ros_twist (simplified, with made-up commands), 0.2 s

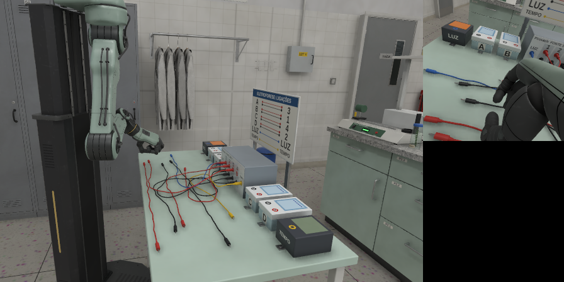R 119 285 91, -10 36 -93, 95 32 3, 9, tips 22 36 128, 24 77 131, 8 52 89, -13 48 79. Base. Camera 680 -1023 528, -18 95 -25, 98 20 3

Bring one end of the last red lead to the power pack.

twist: {linear: {x: -0.111, y: -0.004, z: -0.161}, angular: {x: -0.08, y: 0.04, z: 0.39}}
gripper: {position: 0.010}
thumb: {thumb_x: 0.000, thumb_y: 0.000, thumb_z: 0.000}
index: {index_x: 0.000, index_y: 0.000, index_z: 0.000}
middle: {middle_x: 0.000, middle_y: 0.000, middle_z: 0.000}
ring: {ring_x: 0.000, ring_y: 0.000, ring_z: 0.000}
cmd_vel: {linear: {x: 0.000, y: 0.000}, angular: {z: 0.00}}
